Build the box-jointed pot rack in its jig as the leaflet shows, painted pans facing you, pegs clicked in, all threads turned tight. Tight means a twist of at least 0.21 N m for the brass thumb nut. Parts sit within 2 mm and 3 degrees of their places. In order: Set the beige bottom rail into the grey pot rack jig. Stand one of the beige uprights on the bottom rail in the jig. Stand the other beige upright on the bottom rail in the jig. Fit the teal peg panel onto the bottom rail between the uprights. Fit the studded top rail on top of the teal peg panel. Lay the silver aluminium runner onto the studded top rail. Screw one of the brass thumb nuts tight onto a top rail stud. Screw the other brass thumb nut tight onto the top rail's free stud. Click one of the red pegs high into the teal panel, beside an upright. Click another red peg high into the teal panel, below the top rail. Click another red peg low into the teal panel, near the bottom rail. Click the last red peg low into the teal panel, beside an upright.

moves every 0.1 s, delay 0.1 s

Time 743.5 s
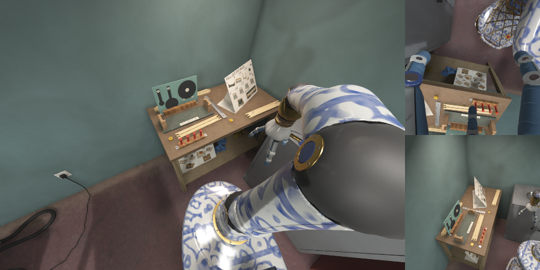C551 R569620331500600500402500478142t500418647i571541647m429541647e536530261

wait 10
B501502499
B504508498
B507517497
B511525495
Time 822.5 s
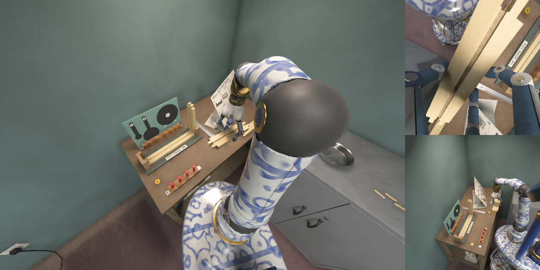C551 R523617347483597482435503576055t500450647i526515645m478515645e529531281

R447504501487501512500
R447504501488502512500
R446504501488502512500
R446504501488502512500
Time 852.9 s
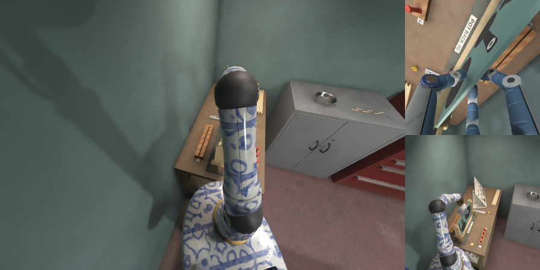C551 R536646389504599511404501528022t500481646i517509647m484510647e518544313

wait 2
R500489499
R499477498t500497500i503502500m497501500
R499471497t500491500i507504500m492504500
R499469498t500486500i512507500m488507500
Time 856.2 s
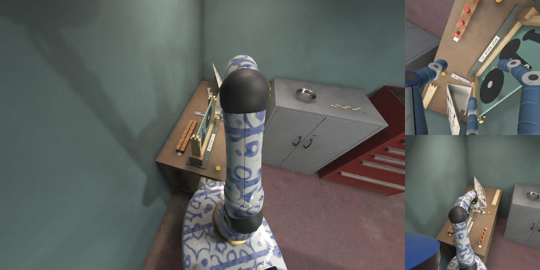C551 R536627388504599511404501528093t500445646i547527647m453527647e517539306

B474460500
B475461500
B476463500
B478466500
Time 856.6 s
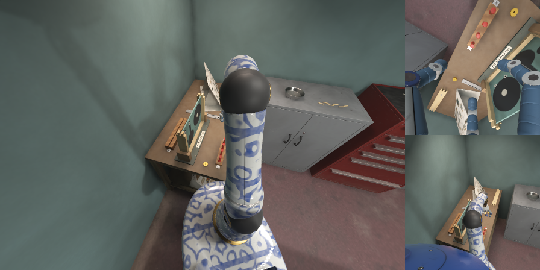C551 R536627388504599511404501528093t500445646i547527647m453527647e517539306

B480469500
B482473500
B485477500
B488482500
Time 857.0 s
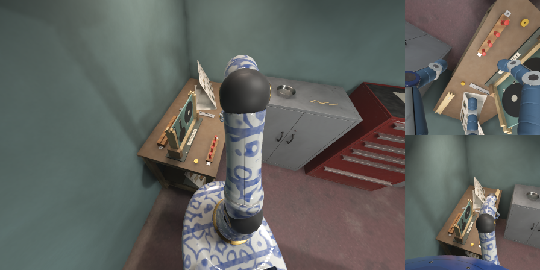C551 R536627388504599511404501528093t500445646i547527647m453527647e518539306

B492487500
B495493500
B499496500
B504493500
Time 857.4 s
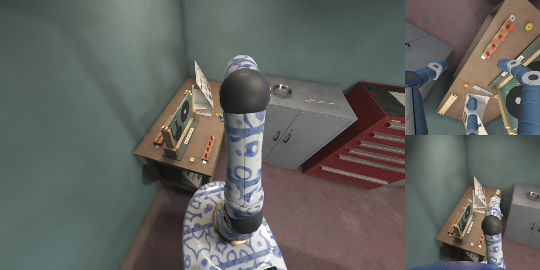C551 R536627388504599511404501528093t500445646i547527647m453527647e519539305

B509484500
B514473500
R502500501500500500500 B518464501
B522456501
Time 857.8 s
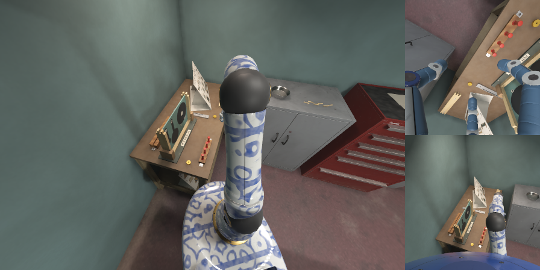C551 R536627389504599511404501528093t500445646i547527647m453527647e520539306

B525450500
B528446500
B529444501
B529443501
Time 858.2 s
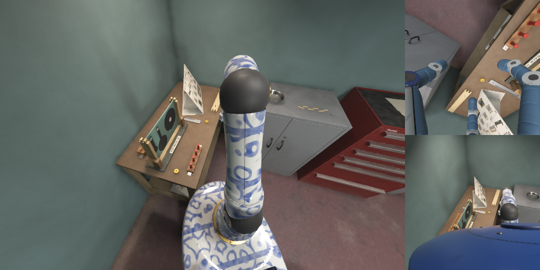C551 R536627388504599511404501528093t500445646i547527647m453527647e517539303

B529445500
B527449500
B524454501
B520460501
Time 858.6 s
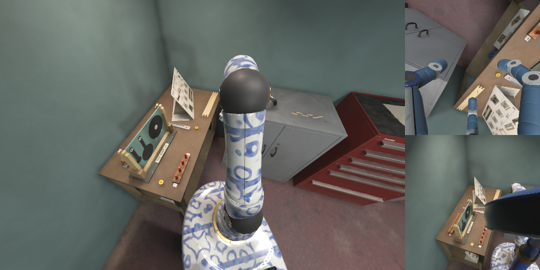C551 R536627388504599511404501528093t500445646i547527647m453527647e517539303

B516469500
B511479500
B506489500
B503496500
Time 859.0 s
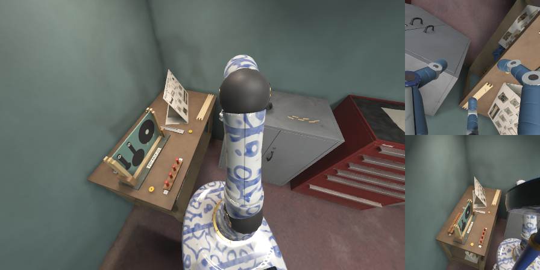C551 R536627388504599511404501528093t500445646i547527647m453527647e519539305

B504498500
B509497500
B516494500
B521492500
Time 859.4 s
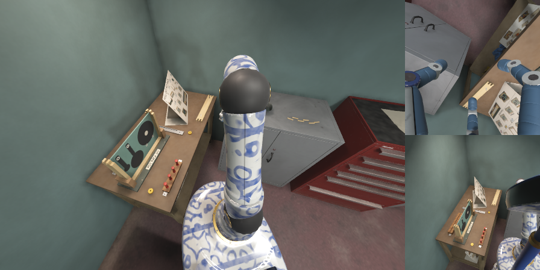C551 R536627389504599511404501528093t500445646i547527647m453527647e520539305

B525490500
B529489500
B533488500
B536487500
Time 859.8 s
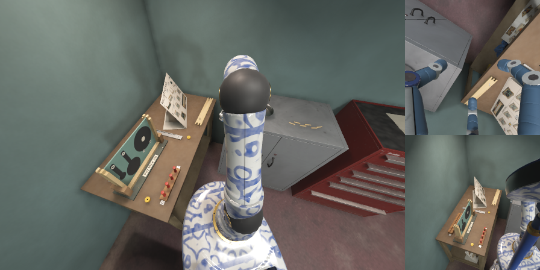C551 R536627389504599511404501528093t500445646i547527647m453527647e519539304

B539485500
B541484500
B542484500
B543484500
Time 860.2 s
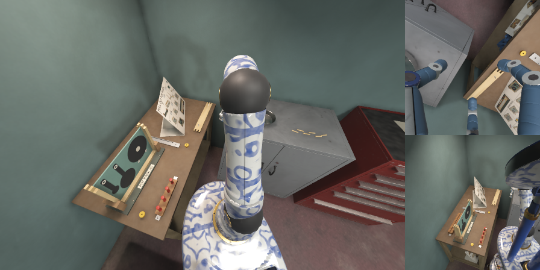C551 R536627388504599511404501528093t500445646i547527647m453527647e519539303

B544484501
B544484501
B542484500
B540485500
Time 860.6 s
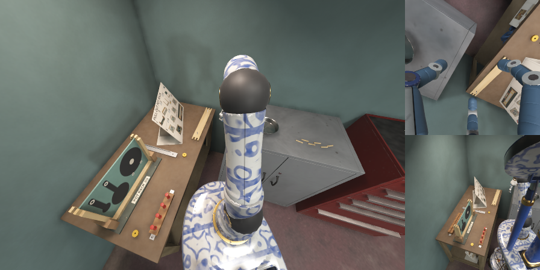C551 R536627388504599511404501528093t500445646i547527647m453527647e520539305

B538486500
B535487500
B532488500
B528489500
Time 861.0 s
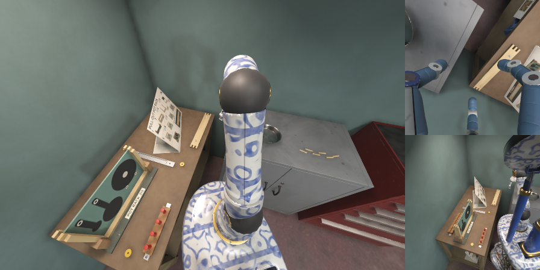C551 R536627388504599511404501528093t500445646i547527647m453527647e520539303

B524491500
B519493500
B514495500
B509496500
